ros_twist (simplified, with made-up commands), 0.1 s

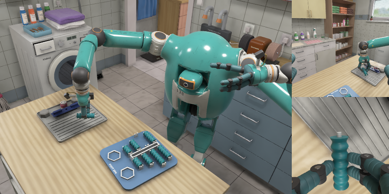R 492 -391 99, -12 -12 -99, -82 -55 17, 18, tips 0 -18 145, 12 17 146, -12 17 147. L 443 175 454, 46 -88 -7, -89 -46 -3, 126, tips 0 75 145, 12 -74 147, -12 -74 147. Base. Camera 1205 297 855, -73 -38 -56, -47 88 3

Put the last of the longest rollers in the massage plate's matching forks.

right_twist: {linear: {x: -0.027, y: 0.181, z: -0.002}, angular: {x: 0.04, y: -0.11, z: -0.67}}
right_gripper: {position: 0.003}
right_thumb: {thumb_x: 0.000, thumb_y: 0.000, thumb_z: 0.000}
right_index: {index_x: 0.000, index_y: 0.000, index_z: 0.000}
right_middle: {middle_x: 0.000, middle_y: 0.000, middle_z: 0.000}
left_twist: {linear: {x: 0.000, y: 0.000, z: 0.000}, angular: {x: 0.00, y: 0.00, z: 0.00}}
left_gripper: {position: 0.126}
left_thumb: {thumb_x: 0.000, thumb_y: 0.000, thumb_z: 0.000}
left_index: {index_x: 0.000, index_y: 0.000, index_z: 0.000}
left_middle: {middle_x: 0.000, middle_y: 0.000, middle_z: 0.000}
cmd_vel: {linear: {x: 0.000, y: 0.000}, angular: {z: 0.00}}
